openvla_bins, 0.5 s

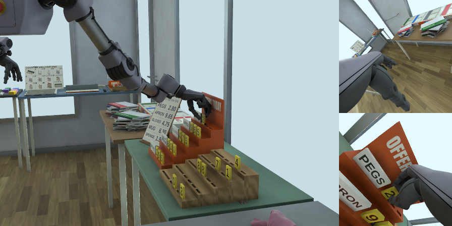R 151 12 1744, 37 92 -13, 90 -32 28, 21, tips 15 29 124, 22 64 126, 5 66 125, -12 41 61, -27 39 54. L -833 -173 2021, 2 98 19, -24 19 -95, 96, tips 15 12 123, 26 -105 124, 5 -106 125, -16 -106 122, -40 -102 103. Base. Camera 547, -2 -98 -19

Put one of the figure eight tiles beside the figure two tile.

125 114 102 128 128 128 54 128 129 128 128 128 128 128 128 128 128 128 130 128 127 132 128 128 128 128 128 128 255 128 128 128 128 128 128 128 128 128 128 128 128 128 128 128 128 128 128
